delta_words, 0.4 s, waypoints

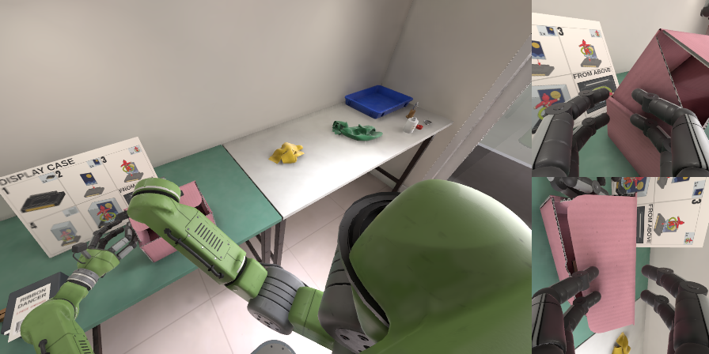R -300 491 393, -38 72 59, -38 -70 61, 53, tips 18 -34 146, 18 35 147, -18 35 146, -18 -35 146. L -448 587 359, 11 12 99, 99 -1 -11, 27, tips 19 21 146, 18 -22 147, -18 -22 146, -18 21 146. Base. Head -37 45. Camera 725, 0 71 71, 100 0 0

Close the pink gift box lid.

R left 12 down 34 away 19 tipnear 2 tipright 2 open 2t500498500i500500500m500500500r500500500 L right 2 down 11 tipnear 1t500501500i500500500r500503501 B500500500 E501500
